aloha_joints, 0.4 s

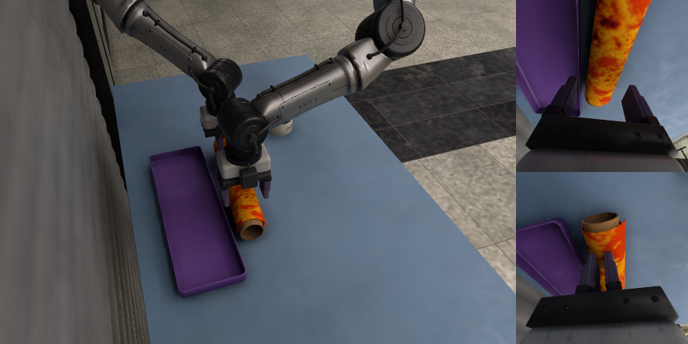R joints 54 13 -111 84 54 -62 50, 373 -13 65, 0 0 -100, -60 80 0, 12. L joints 37 14 -62 65 40 -77 81, 515 97 79, 0 0 -100, -60 80 0, 72. Torso joints 596. Camera 1074 342 706, -68 -26 -68, -36 93 0
[0.654, 0.244, -1.087, 1.131, 0.701, -1.343, 1.410, 0.77, 0.943, 0.226, -1.933, 1.466, 0.934, -1.087, 0.873, 0.12, 0.596]

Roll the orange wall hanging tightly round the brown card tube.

[0.643, 0.206, -1.089, 1.007, 0.694, -1.258, 1.351, 0.73, 0.943, 0.226, -1.933, 1.464, 0.933, -1.087, 0.872, 0.12, 0.596]
